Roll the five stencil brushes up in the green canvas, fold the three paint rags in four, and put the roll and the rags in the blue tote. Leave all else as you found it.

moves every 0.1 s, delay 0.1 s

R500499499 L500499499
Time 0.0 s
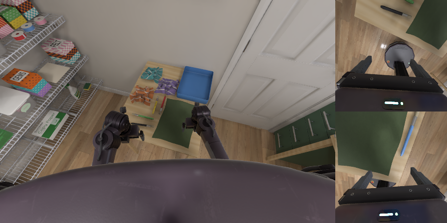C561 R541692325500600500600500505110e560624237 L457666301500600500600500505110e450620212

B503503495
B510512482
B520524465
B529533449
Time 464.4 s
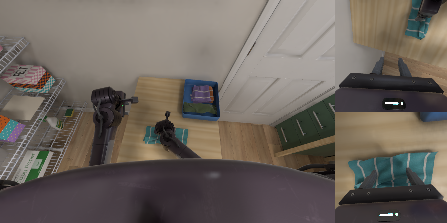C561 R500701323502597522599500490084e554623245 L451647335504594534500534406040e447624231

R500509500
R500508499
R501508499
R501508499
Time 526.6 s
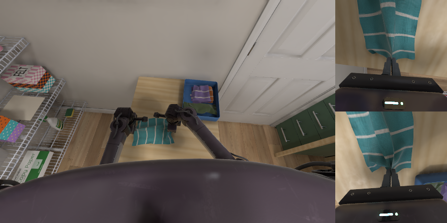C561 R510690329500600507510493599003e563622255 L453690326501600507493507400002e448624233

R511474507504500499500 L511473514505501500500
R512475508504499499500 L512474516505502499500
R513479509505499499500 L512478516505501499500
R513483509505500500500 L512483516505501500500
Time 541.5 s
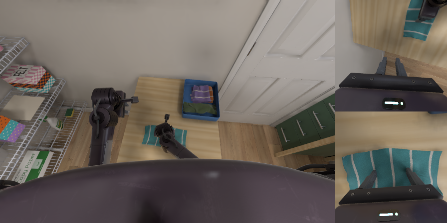C561 R499707321502597522600500491084e552623245 L450647335503594534500534406024e449624230

hold
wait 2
R501503499500500500497
L500499499
hold
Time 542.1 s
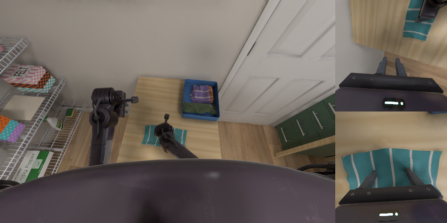C561 R499707322502597522600500491084e552623246 L450647336503594534500534406024e449624231

R501503499500500500497
hold
R502503499500500500497
hold
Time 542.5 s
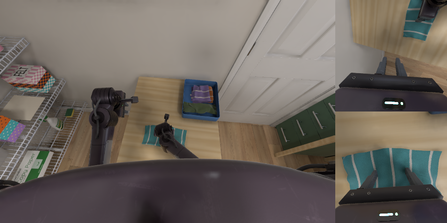C561 R499707322502597522600500491078e552623246 L450647336503594534500534406024e449624231

R502503498500500500497
hold
R502503498500500500497
hold
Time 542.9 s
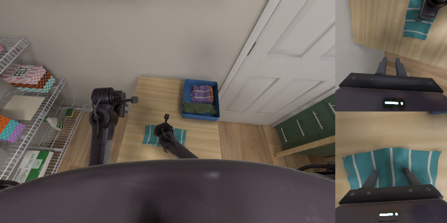C561 R499706322502597523600500491073e552623245 L450647335503594534500534406024e449624231

R502503498500500500497
hold
R502503498500500500497
hold
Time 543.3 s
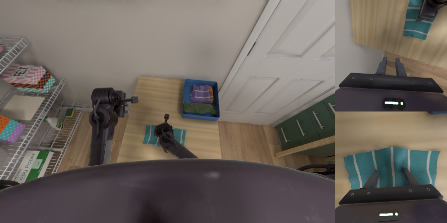C561 R499706322502597523600500491068e552623245 L450647335503594534500534406024e449624231

R502503498499500500497
hold
R501503499500500500497
hold
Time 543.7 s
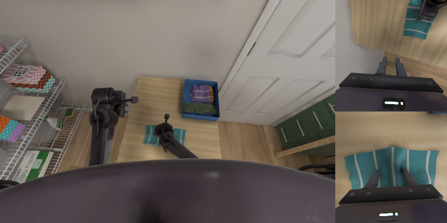C561 R499707322502597522600500491062e552623245 L450647335503594534500534406024e449624231

R502503498500500500497
hold
R502503498500499500497
hold
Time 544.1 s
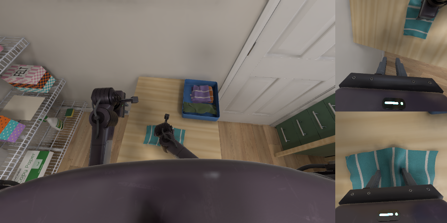C561 R499706322502597522600500491057e552623245 L450647335503594534500534406024e449624231

R502503498500500500497
hold
R501503499500500500497
hold
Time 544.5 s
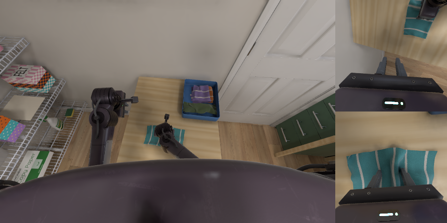C561 R499707322502597523600500491052e552623245 L450647335503594534500534406024e449624231

R502503498499500500497
hold
R502503498500500500497
hold
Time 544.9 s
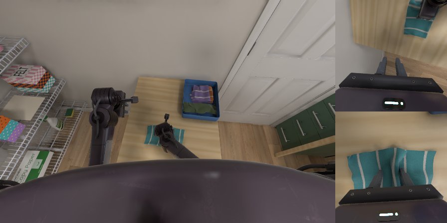C561 R499706322502597522600500491047e552623245 L450647335503594534500534406024e449624231

R502503498500500500497
hold
R502503499500500500497
hold
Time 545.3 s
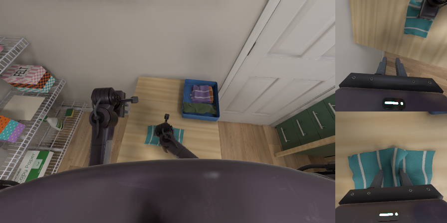C561 R499707322502597523600500491042e552623245 L450647335503594534500534406024e449624231

R501503498500500499497
hold
R502503499500500500497
hold
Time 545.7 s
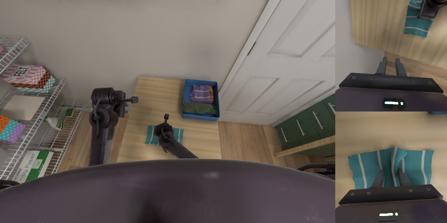C561 R499706322502597523600500491038e552623245 L450647335503594534500534406024e449624231

R502503498500500500497
hold
R502503498499500500497
hold
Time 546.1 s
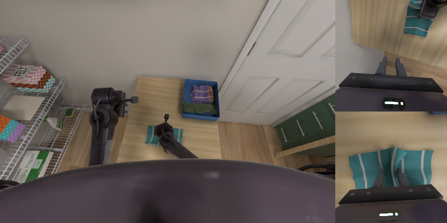C561 R499706322502597522600500491033e552623245 L450647335503594534500534406024e449624231

R502503498500500500497
hold
R502503498500500499497
hold
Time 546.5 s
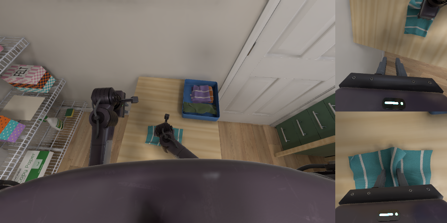C561 R499706322502597523600500491029e552623245 L450647335503594534500534406024e449624231

R502503499500500500497
hold
R502503498500500500497
hold
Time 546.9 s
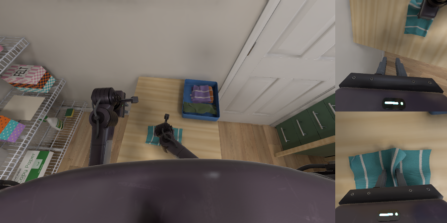C561 R499706322502597523600500492024e552623245 L450647335503594534500534406024e449624231

R502503498499500500497
hold
R502503498500500499497
hold
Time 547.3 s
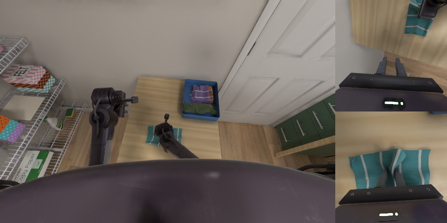C561 R499706322502597522600500492019e552623245 L450647335503594534500534406024e449624231

R502503498500500500497
hold
R502503498500500500497
hold
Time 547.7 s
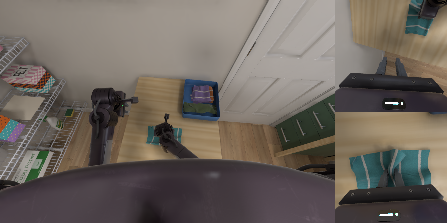C561 R499706322502597523600500492015e552623245 L450647335503594534500534406024e449624231

R502503498499500499497
hold
R502503499500500500497
hold
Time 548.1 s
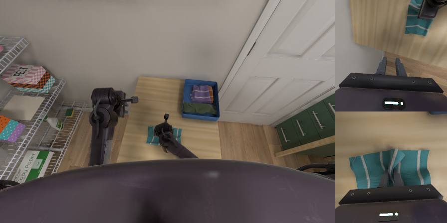C561 R499707322502597522600500492011e552623245 L450647335503594534500534406024e449624231

R503503498500500500497
hold
R502503498500501500497
hold
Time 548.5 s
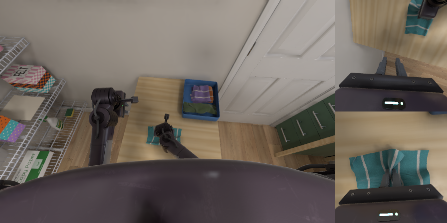C561 R499706322502597523600500491004e552623245 L450647335503594534500534406024e449624231

hold
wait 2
R501503498499499499507
hold
R502503498500500500500
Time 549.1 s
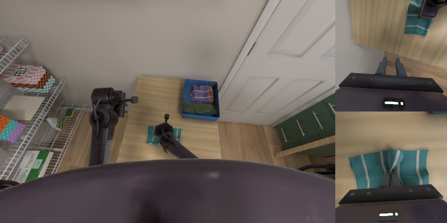C561 R499706322502597522600500492004e552623246 L450647335503594534500534406024e449624231

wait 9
R501502498
hold
hold
hold
R501502498500500500492
hold
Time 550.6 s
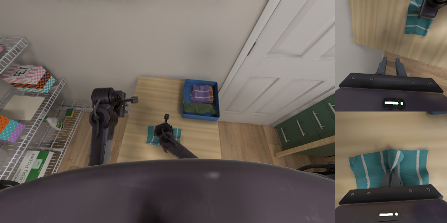C561 R499706322502597523600500491005e552623245 L450647335503594534500534406024e449624230

R502501498
R502500498
hold
R501500499
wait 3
R501497499
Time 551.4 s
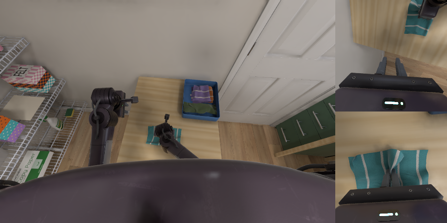C561 R499706321502597523600500491004e553623245 L450647335503594534500534406024e449624230

R501495499
R500492499
R500489499
R500487499
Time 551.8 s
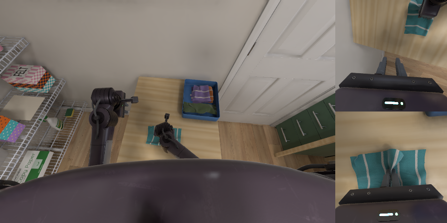C561 R499703321502597523600500491004e554623244 L450647335503594534500534406024e449624230

R500486500
R500486499
R500487499
R500491499
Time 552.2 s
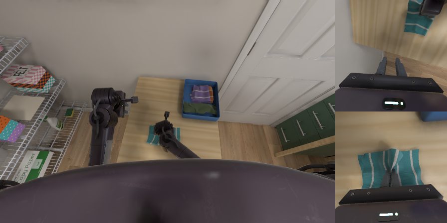C561 R499697321502597523600500491004e556623245 L450647335503594534500534406024e449624230

R500494500
hold
hold
R501499499
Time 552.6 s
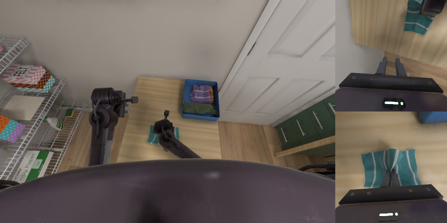C561 R499696321502597522600500491004e556623245 L450647335503594534500534406024e449624230

R501499499
hold
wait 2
R500497499
R500494499
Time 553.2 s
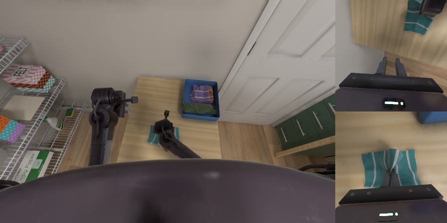C561 R499695321502597523600500491004e556623245 L450647335503594534500534406024e449624230

R501490500
R501486500
R501483499
R501481499
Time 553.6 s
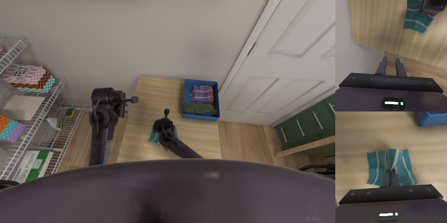C561 R499689321502597523600500491004e559623246 L450647335503594534500534406024e449624230

R501479500
R501479500
R501480500
R501481501
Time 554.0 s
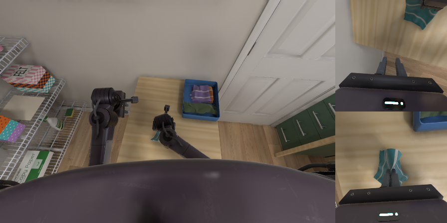C561 R499681322502597523600500491004e562623249 L450647335503594534500534406024e449624230

R503481505
R505479509
R508478512
R509477515
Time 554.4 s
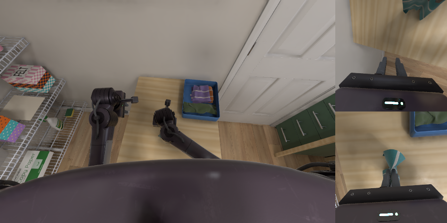C561 R501672325502597523600500491004e564622253 L450647335503594534500534406024e449624230

R509479516
R508482515
R506486512
R504490507
